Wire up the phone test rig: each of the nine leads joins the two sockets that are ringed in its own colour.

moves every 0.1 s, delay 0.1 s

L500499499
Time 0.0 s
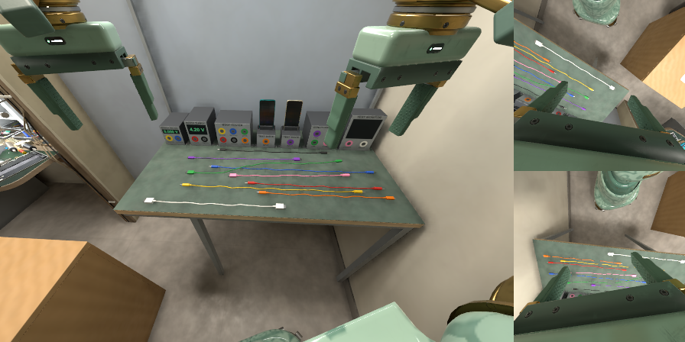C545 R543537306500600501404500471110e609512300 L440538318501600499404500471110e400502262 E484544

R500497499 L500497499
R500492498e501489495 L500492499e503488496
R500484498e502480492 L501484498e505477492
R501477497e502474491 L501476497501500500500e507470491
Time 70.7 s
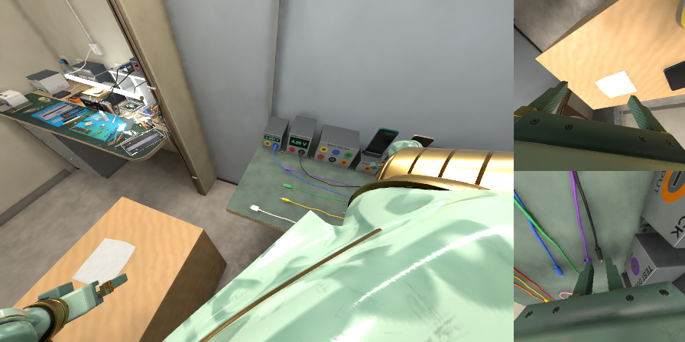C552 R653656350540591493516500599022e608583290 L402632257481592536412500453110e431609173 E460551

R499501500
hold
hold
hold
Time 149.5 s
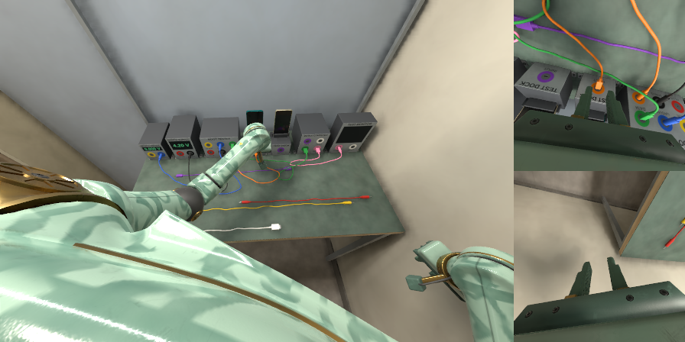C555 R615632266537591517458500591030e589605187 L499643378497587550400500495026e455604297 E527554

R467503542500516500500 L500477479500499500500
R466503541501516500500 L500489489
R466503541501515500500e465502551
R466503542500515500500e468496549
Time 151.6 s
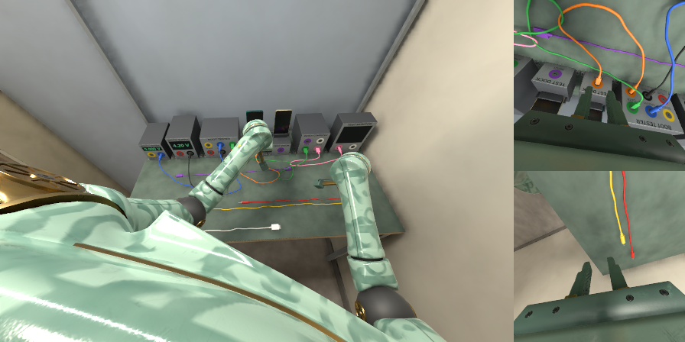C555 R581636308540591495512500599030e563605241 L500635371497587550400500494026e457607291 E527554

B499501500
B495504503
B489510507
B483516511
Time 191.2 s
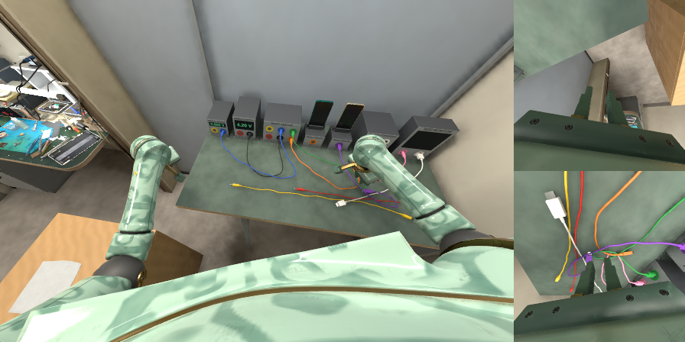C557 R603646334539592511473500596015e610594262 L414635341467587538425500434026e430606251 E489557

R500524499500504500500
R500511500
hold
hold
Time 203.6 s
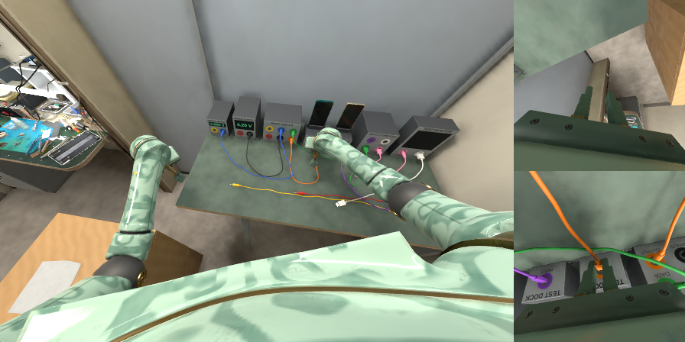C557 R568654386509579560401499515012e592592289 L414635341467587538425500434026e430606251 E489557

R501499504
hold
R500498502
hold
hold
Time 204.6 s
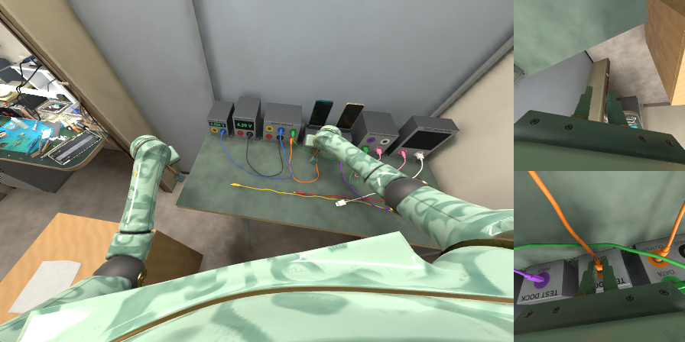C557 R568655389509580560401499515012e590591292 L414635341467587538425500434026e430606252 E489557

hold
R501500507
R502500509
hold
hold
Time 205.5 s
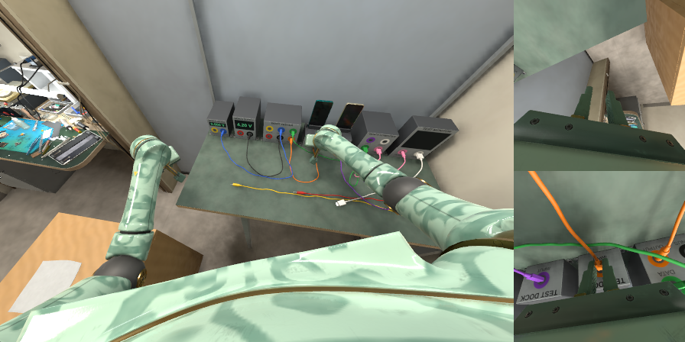C557 R569655389509580559401500515012e590591293 L414634341467587538425500434026e430606252 E489557

R500499497
hold
hold
hold
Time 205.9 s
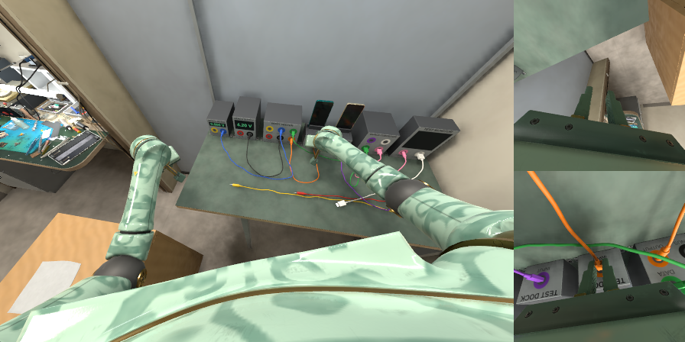C557 R569654388509579560401499515012e591591290 L414635341467587538425500434026e430606251 E489557

R499499498500500500514
hold
hold
R501499499
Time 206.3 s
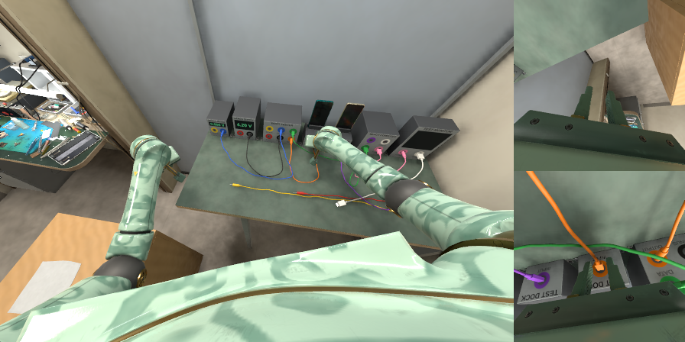C557 R568654388509579560401499515026e591591290 L414635341467587538425500434026e430606251 E489557

R500498498
R499492493
R498485488
R497475482
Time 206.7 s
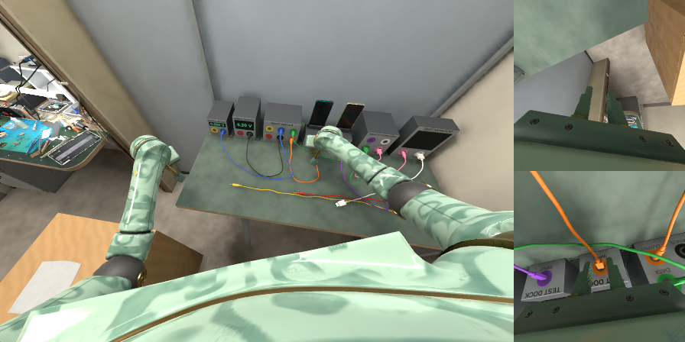C557 R568652386509579560401499515026e592592289 L414635341467587538425500434026e430606251 E489557

R498469477
R503465473499497500500
R512467469498494500500
R527478468496491500500
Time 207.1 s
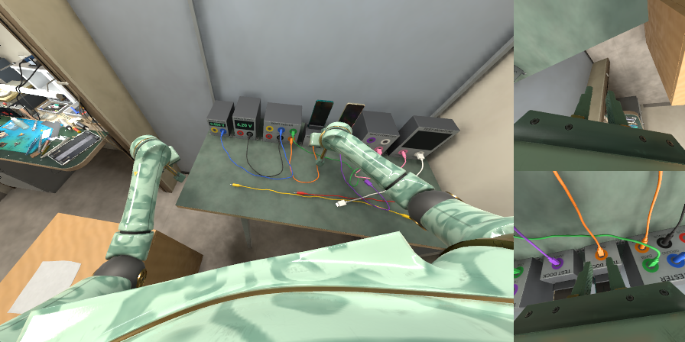C557 R569639376507579560401499513026e601591283 L414635341467587538425500434026e430606251 E489557

R539490468495488500500
R544497470494486500500
R546499470494485500500
R546500471495485500500
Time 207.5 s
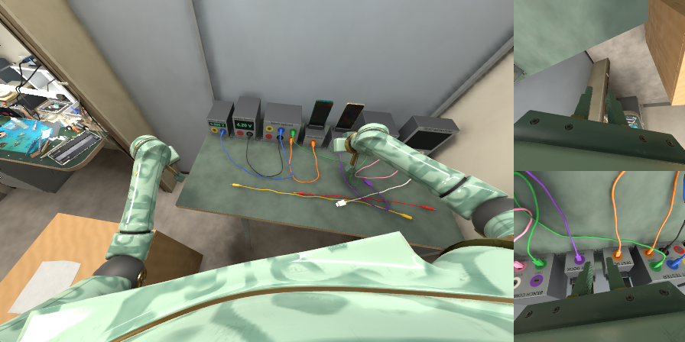C557 R584635363497583555400500495026e620579273 L414635341467587538425500434026e429606251 E489557

R547500470495485499500
R547500470495485499500
R547501471495486499500
R547504471495486498500
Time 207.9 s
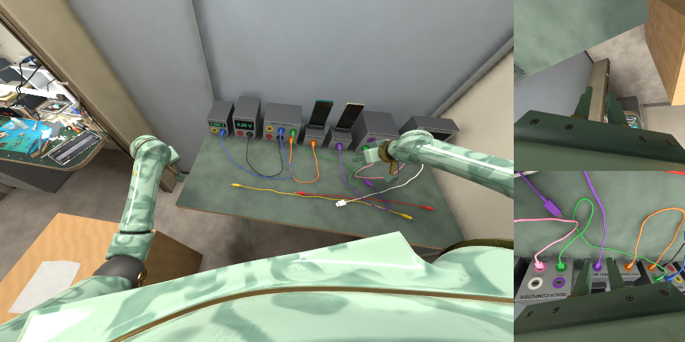C557 R603635351487587548404500473026e633557265 L414635341467587538425500434026e430606251 E489557

R544509472495485498500
R535520479496487498500
R523533486496489498500
R511540492497492498500
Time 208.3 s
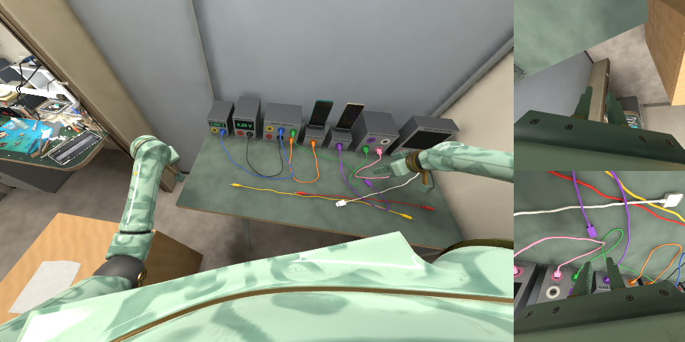C557 R620641341481590539410500456026e637544264 L414635341467587538425500434026e430606251 E489557

R503538497498494499500
R499525499
R499511499
R500503499
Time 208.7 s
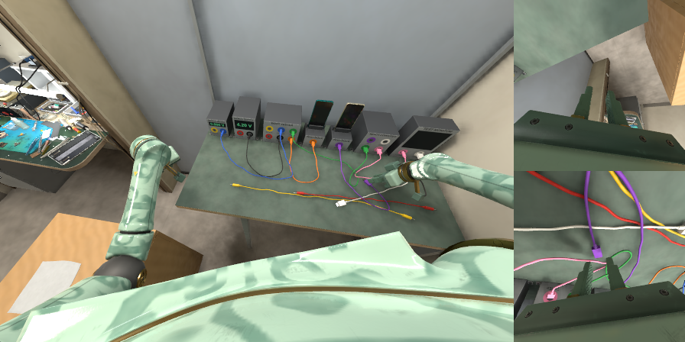C557 R621655340479591535414499449026e633560262 L414635341467587538425500434026e430606251 E489557

hold
hold
hold
R500499500
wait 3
R500510501
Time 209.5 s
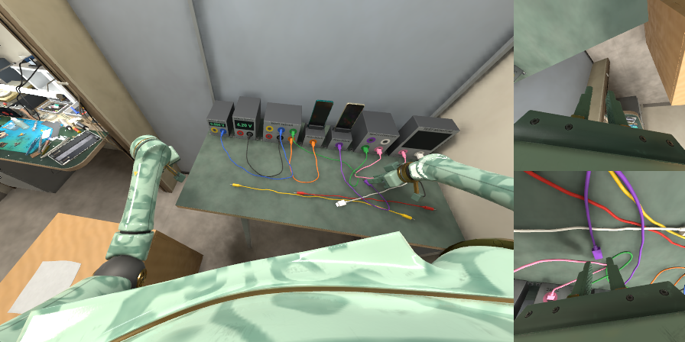C557 R622655340479591535414500450026e633561262 L414635341467587538425500434026e430606251 E489557

R500519502
R500521502
R500516501
R500508500
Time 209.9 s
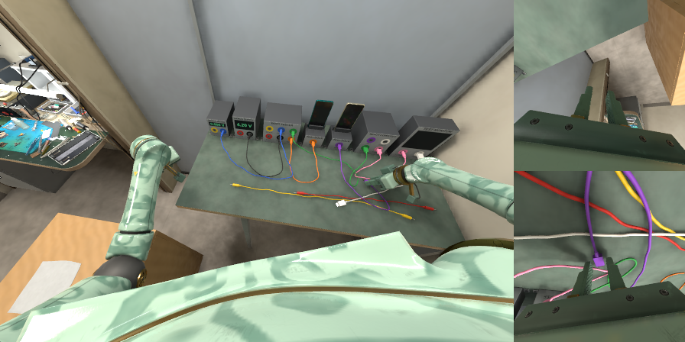C557 R622661340479591535414500449026e630567263 L414635341467587538425500434026e430606251 E489557

hold
R500502499500501500496
hold
hold
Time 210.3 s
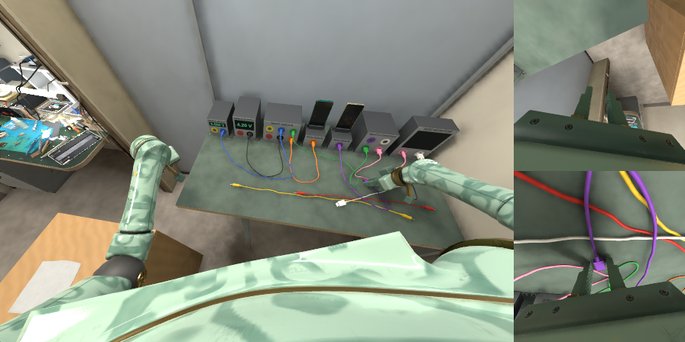C557 R622663340479591535413500450025e629569263 L414635341467587538425500434026e430606251 E489557

R501502500500500499478
hold
hold
hold
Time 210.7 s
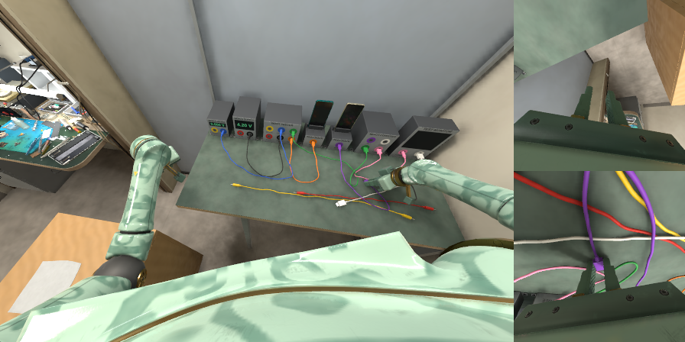C557 R621663340480591535413500450016e630569263 L414635341467587538425500434026e430606251 E489557

R503500497
R507496491
R509485488500501500500
R507469489500502500500
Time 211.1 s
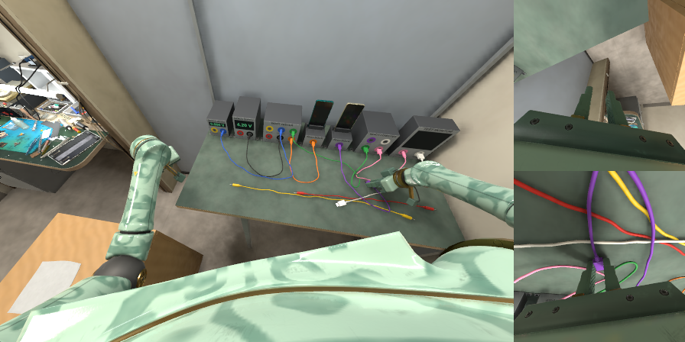C557 R623662338480591535413500450016e630567262 L414635341467587538425500434026e430606251 E489557

R503458494500504500500
R500452500500506501500
R499456510499509501500
R499463522499514501500
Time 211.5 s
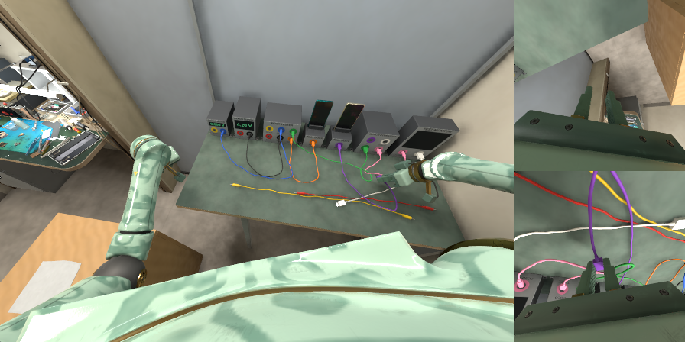C557 R625645337483591537410500457016e636548262 L414635341467587538425500434026e430606251 E489557

R500475531500517500500
R501486536501519500500
R502493538501520500500e490541508
R501498538500519500500e485541515
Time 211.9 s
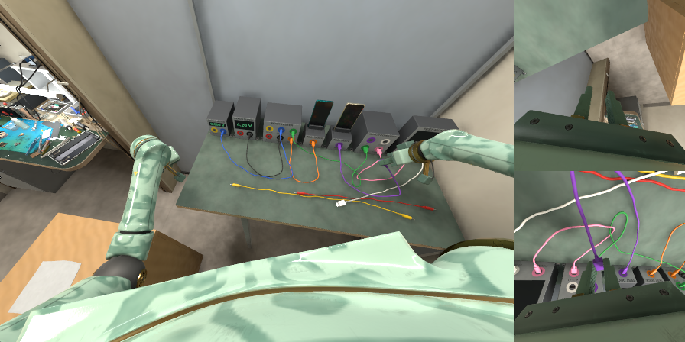C557 R625636350492591540402500480016e636548264 L414635341467587538425500434026e430606251 E489557

R501501539500519500500
R501506539500520499500
R502510536501517499500
R503516529501511499500
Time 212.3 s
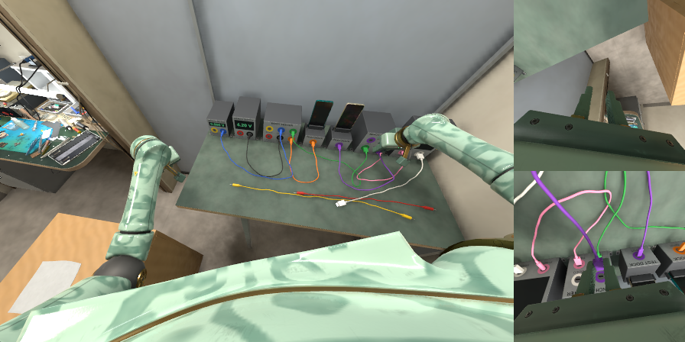C557 R625637366503592540400500508016e628565273 L414635341467587538425500434026e430606251 E489557

R503516520501506500500
R501509511
R500502505
hold
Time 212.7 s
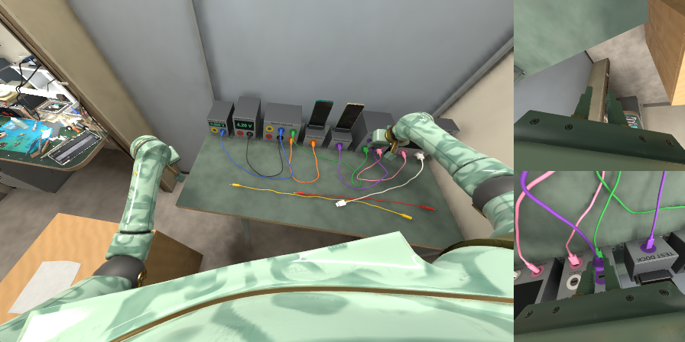C557 R626642373506591540401500515016e619573281 L414635341467587538425500434026e430606251 E489557

R500500500
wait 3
R502498501501501499500
R503497504503502499500
R503497505503502499500
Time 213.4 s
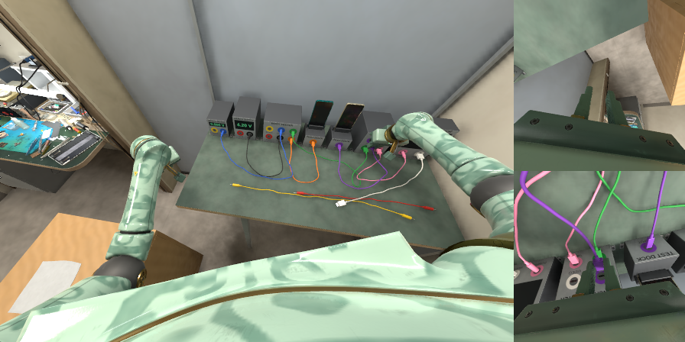C557 R626642374507591541401500516016e619573282 L414635341467587538425500434026e430606251 E489557

R502498505502501499500
R502499506
R502499506
R501499505501500500500
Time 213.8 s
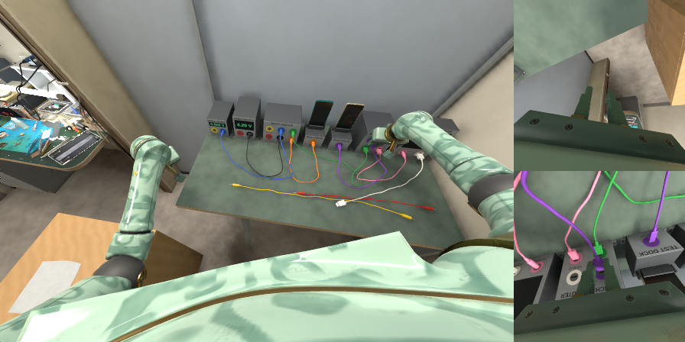C557 R627641376508590543402501517016e618573283 L414635341467587538425500434026e430606251 E489557

R500499505
hold
R501499503
hold
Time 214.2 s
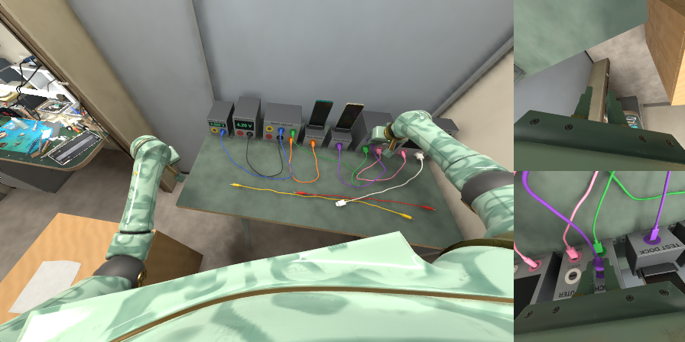C557 R628641378508590543402501517016e617573285 L414635341467587538425500434026e430606251 E489557

hold
R502499507
R503500511
R503500511
R503500510
